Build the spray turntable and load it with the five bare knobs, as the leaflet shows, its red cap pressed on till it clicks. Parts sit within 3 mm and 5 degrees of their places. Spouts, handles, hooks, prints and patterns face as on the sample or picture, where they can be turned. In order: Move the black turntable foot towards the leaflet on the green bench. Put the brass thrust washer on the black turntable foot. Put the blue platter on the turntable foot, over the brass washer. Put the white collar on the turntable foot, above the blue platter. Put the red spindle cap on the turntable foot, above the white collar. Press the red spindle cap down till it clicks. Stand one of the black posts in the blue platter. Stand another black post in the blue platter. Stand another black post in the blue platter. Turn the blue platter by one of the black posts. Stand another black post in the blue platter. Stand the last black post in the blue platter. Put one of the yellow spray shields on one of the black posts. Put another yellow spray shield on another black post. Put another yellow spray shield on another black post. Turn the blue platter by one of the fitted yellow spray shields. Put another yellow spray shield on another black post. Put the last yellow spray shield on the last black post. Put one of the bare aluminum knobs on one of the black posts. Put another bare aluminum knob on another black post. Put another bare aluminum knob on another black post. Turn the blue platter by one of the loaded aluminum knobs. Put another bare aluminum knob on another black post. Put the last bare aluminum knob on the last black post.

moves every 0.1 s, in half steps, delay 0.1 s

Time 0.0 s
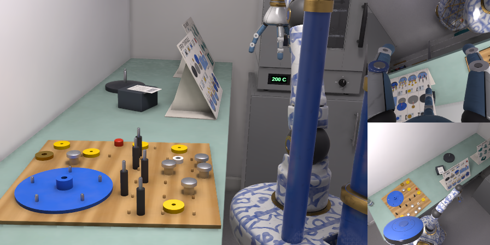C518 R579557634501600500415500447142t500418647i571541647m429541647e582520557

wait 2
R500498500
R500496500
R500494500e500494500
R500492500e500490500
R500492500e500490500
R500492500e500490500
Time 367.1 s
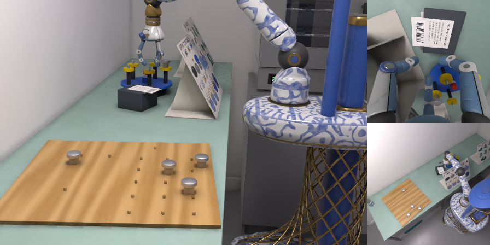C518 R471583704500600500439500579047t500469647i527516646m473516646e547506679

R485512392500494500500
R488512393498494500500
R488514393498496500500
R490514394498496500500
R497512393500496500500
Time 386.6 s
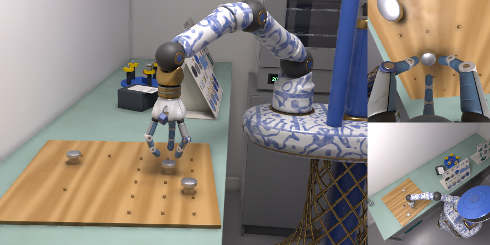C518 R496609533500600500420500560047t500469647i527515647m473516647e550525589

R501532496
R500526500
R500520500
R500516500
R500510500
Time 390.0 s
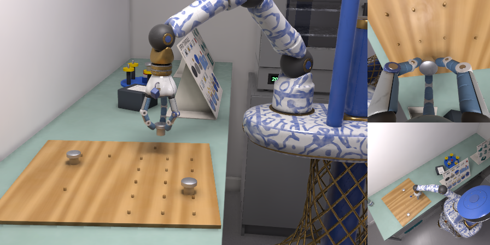C518 R487600571500600500420500560033t500475646i521512646m478513647e552506610

R477474605
R476476607
R478476608
R478476608
R477476605
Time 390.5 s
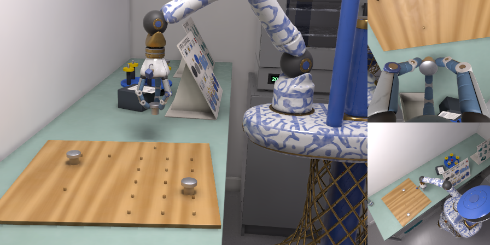C518 R481593601500600500420500560033t500475647i521512646m478513647e553500624

R477476605
R477474605
R478474608
R476476607
R477476605
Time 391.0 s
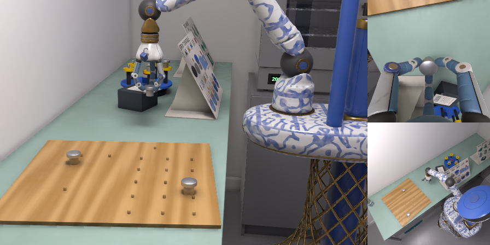C518 R475587628500600500420501560033t500475647i521512646m478513647e552499633

R477476605
R478476608
R478476608
R477476605
R477476605
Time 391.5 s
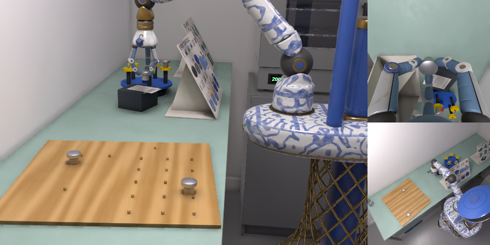C518 R467580660501600500420501560033t500475647i521512646m478513647e546503646

R479476606
R479478606
R477478605
R478478602
R482482582
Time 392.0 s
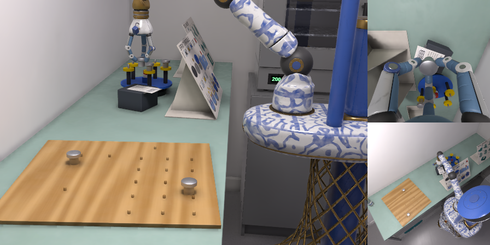C518 R462574686501600499420501560033t500475647i521512646m478513647e539512658

R488488557
R494492529
hold
hold
R500500498
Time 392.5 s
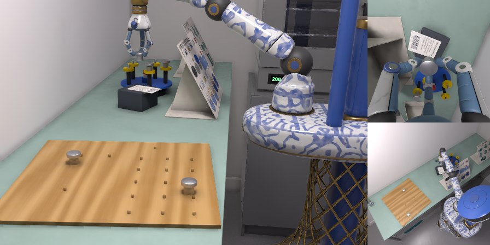C518 R459572697501600500420501560033t500475647i521512646m478513647e533524667

hold
B500496500
B500488500
B500479500
Ri490492495m512491495 B500471500
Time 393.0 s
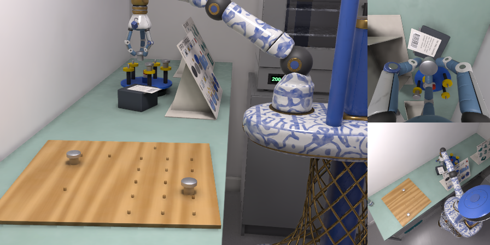C518 R460572702501600500420501560033t500475647i521512646m478513647e534524672

B500465500
B500459500
B500453500
B500449500
B500446500
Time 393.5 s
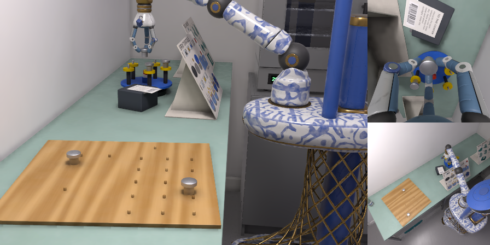C518 R462572722501600500420501560033t500475647i521511646m479513647e536524689

B500445500
B500445500
B500445500
B500447500
B500451500
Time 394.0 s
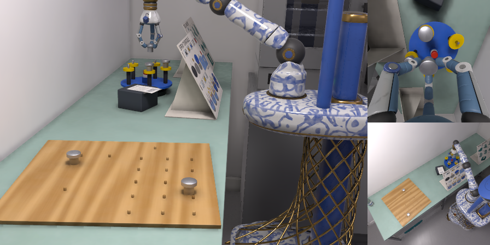C518 R466572753501600500420501560033t500475647i521511646m479513647e540524720

B500457500
B500462500
B500469500
B500476500
B500484500
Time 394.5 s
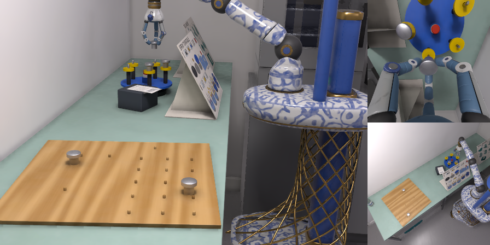C518 R469572774501600500420501561033t500475647i521512646m479513647e542524742

B500492500
hold
hold
hold
hold
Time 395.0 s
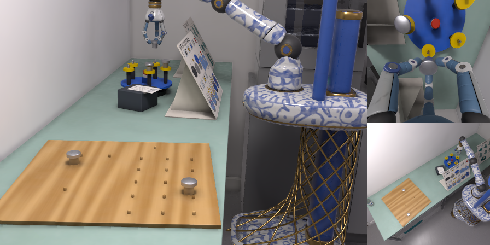C518 R469572777501600500420501560033t500475647i521511646m479513647e543524747

R500522500
R500544500
R502544500500500502500
R502534500
R500520498
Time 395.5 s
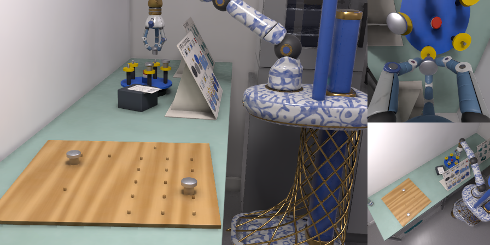C518 R469580777500600500420500561033t500475647i521511646m479513647e544522746

R498508498
R500502500t500508497i494496497m508493496
hold
Rt500509497
hold
hold
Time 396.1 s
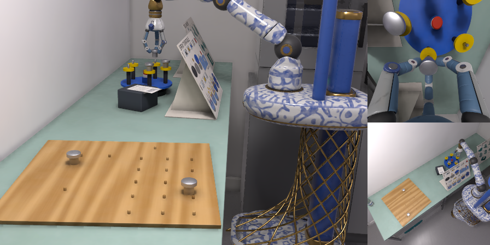C518 R469582777500600500420500560034t500475647i522512646m478513647e544521745

R502504502
R503510503
R503514503
R500514502
R500514500
R500514500
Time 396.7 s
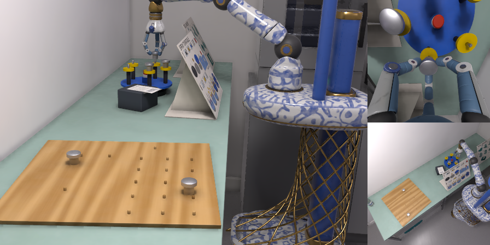C518 R470585777500600500420500560034t500475647i522512646m478513647e544521746

hold
R500502500
hold
hold
hold
R500510500
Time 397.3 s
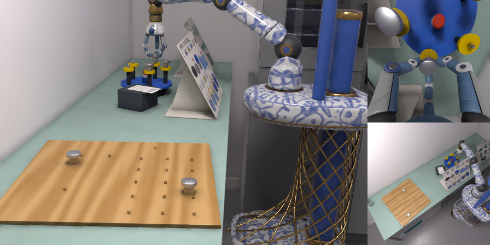C518 R470587777500600500420500560034t500475647i522512646m478513647e544521745

R500518500
R500514498
hold
hold
hold
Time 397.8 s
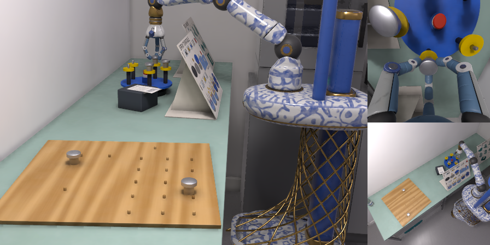C518 R470590777500600500420500560034t500475647i522512646m478513647e544521745

hold
R509500496
R521500490
R529500482
R532500476
R533500470
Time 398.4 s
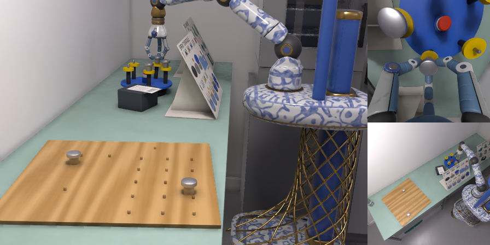C518 R474590774499600500420500560034t500475647i522512646m478513647e549513742

R532500466
R527500461
R522502458
R518502455
R513500452t500510496i492495498m509492496
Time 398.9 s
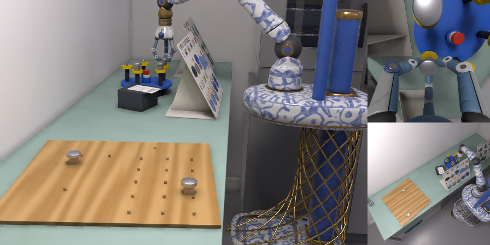C518 R482590764499600500420499560034t500475647i522512646m478513646e556505735

R504500452t500511496i491494497m510491496
R500502451t500512495i490493496m511490495
R494502452
R488500452m512491495
R481502455
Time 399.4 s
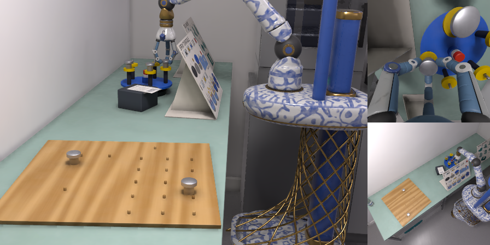C518 R483590753500600500420500560033t500475646i521512646m478512646e557503731

R476502458
R472502461
R465502462
R462502467
R459502473
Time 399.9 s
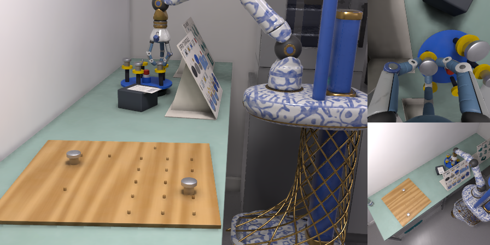C518 R476590741500600500420500560033t500475646i521512646m478512646e553506727

R461502481
R468502489
R473502492
R477502495
R486502499
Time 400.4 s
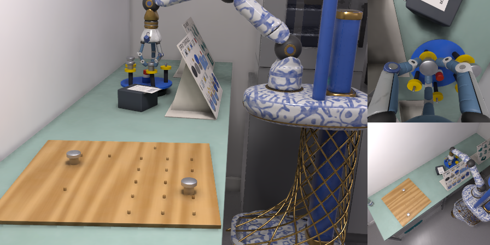C518 R467590735500600500420500560033t500475646i521512646m478512647e546513725

R494502501i491492495m513492495
hold
hold
hold
R503502503
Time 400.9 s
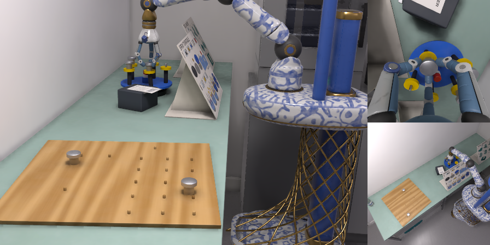C518 R466590735500600500420500560033t500475646i521512646m478513647e546514725

R509504504
hold
R502502502
hold
hold
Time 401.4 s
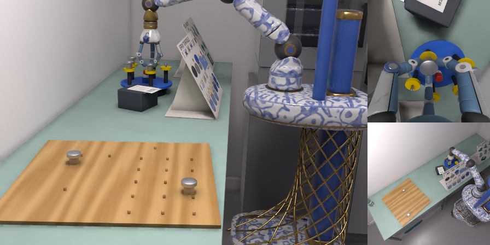C518 R467590735500600500420500560033t500475646i521512646m478513647e547512725

R500502502500500500500t500506498i495496498m506496498
Rt500500499i499500500m501500500
Rt500499500i501500500m499500500
Rt500498500i501501500m499501500
Rt500498500i502501500m498501500
Rt500497500i503501500m498501500
Rt500496500i504502500m496502500
Rt500498500
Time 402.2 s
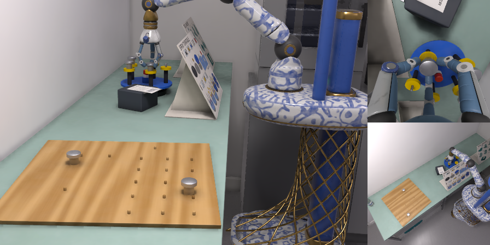C518 R467590735500600500420500560040t500471646i524514646m476515647e547513725

Rt500499500
Rt500499500
R500490500
R500478500i500501500
R500462492
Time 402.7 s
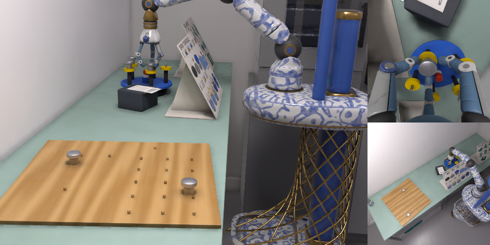C518 R467590736500600500420500560046t500469646i527515646m473516647e547512725

R500448480
R501454451
R500476414
R499496393
R498508387
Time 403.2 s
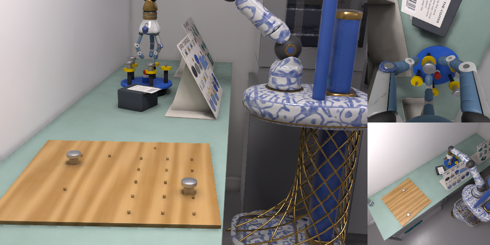C518 R467580724500600500420500560046t500469646i527516646m473516647e548510721

R498514389
R500516389
R500516389
R500516389
R497518391
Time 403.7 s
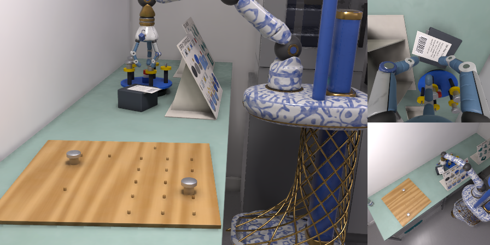C518 R467583693500600500420500560046t500469646i527516646m473516647e547514707

R497516391
R499516391
R504516390
R513516392
R529518396
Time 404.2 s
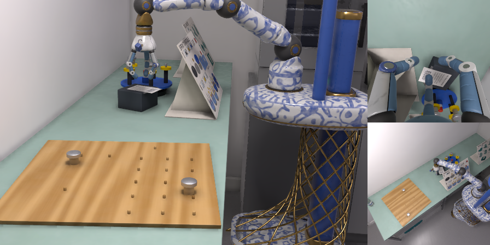C518 R468588660500600501420499560046t500469646i527516646m473516647e543528690

R548516404498500500500
R564516412
R573516418
R578514423
R580514425
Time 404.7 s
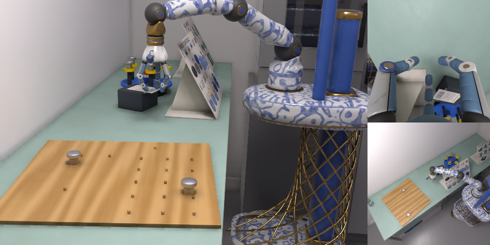C518 R484593635500600500420500561046t500469646i527516646m473516647e553523679

R582514426
R580514423
R580514423500500498500
R580516425
R577516427
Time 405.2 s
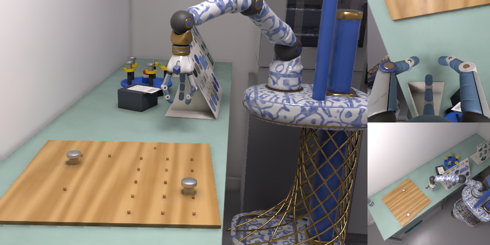C518 R504597616500600500420500561046t500469646i527516646m473516647e562520671

R569512435
R554508450
R531506470
R513502488
R502500498
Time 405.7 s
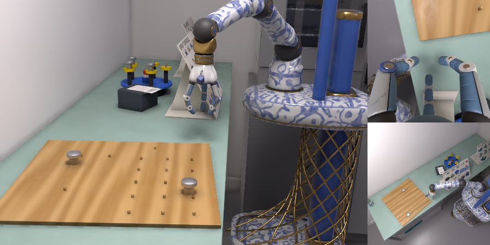C518 R521600601500600500420500561046t500469646i527516646m473516647e569522664

hold
hold
B500501500
B500504500
B500509500
B500514500
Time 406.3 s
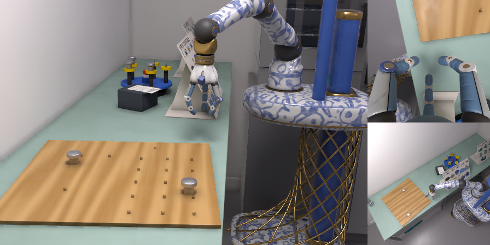C518 R521600599500600500420500560046t500469646i527516646m473516647e569522662

B500519500
B500523500
B500527500
B500530500
B500533500
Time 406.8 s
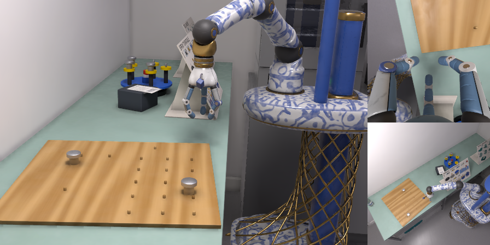C518 R519600587500600500420500560046t500469646i527516646m473516647e567522649

B500537500
B500540500
B500541500
B500543499
B500544499
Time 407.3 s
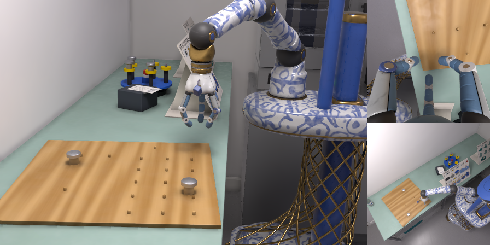C518 R517600566500600500420500560046t500469646i527516646m473516647e565522627

B500545500
B500545500
B500545500
R500500500 B500544500
B500543500
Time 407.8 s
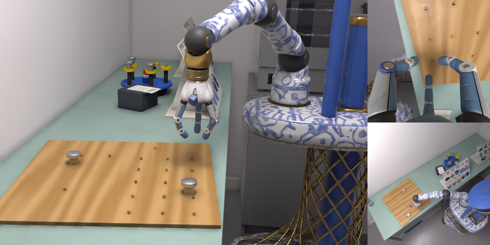C518 R513600541500600500420500561046t500469646i527516646m473516647e561522602

B500541500
B500538500
B500535500
B500532500
B500529500
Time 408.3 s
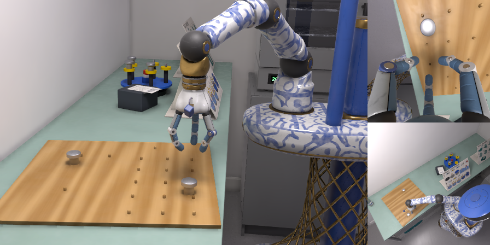C518 R511600522500600500420500561046t500469646i527516646m473516647e559522585

B500526500
B500522500
B500517499
B500512499
B500507500
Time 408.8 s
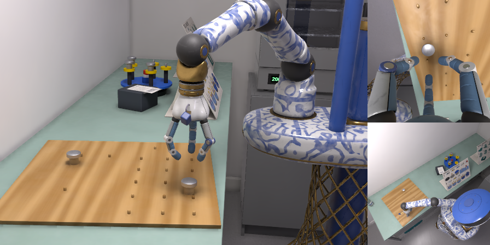C518 R509600508500600500421500561046t500469646i527516646m473516647e557522571

hold
hold
hold
R501516494
R501532488
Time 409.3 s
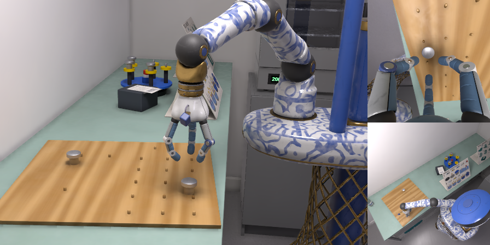C518 R509600507500600500421500561046t500469646i527516646m473516647e557522570

R500538490
R501534496
R502520500
R500506500
R500500500
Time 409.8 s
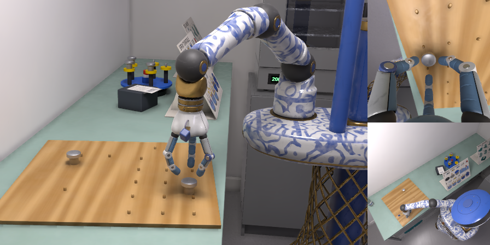C518 R509609505500600500420500561046t500469646i527516646m473516647e556526568

hold
hold
R500516502500498502500
R500532502
R500532502
R500526502
